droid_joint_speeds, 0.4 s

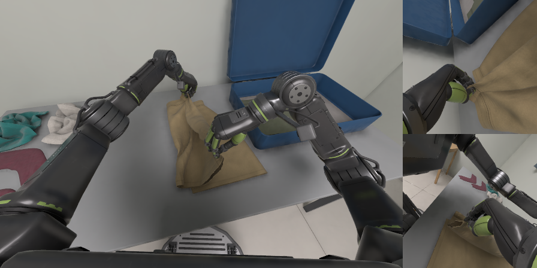R joints 52 32 -36 122 100 -88 -21, 322 -44 934, -9 19 -98, -15 97 20, 0, tips 13 51 120, 23 54 125, 4 58 125, -12 52 121, -27 54 109. L joints 78 9 -59 40 66 -64 -41, 703 88 847, 19 22 -96, -51 85 9, 0, tips 19 -45 122, 21 -60 126, 5 -56 125, -12 -51 122, -28 -52 109. Torso joints 312. Base. Head 1 50. Camera 101 1 1276, 64 2 -77, 3 -100 0

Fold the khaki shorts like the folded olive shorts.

[0.00, 0.00, 0.00, 0.00, 0.00, 0.00, 0.00, 1.00, 0.000, 0.000, 0.000, 0.000, 0.000, 0.000, 0.000, 0.000, 0.000, 0.000, 0.000, 0.000, 0.000, 0.000, 0.000, -0.01, 0.01, 0.00, 0.03, 0.00, 0.00, 0.01, 1.00, 0.000, 0.000, 0.000, 0.000, 0.000, 0.000, 0.000, 0.000, 0.000, 0.000, 0.000, 0.000, 0.000, 0.000, 0.000, 0.000, 0.000, -0.001, -0.001, 0.00, 0.00]
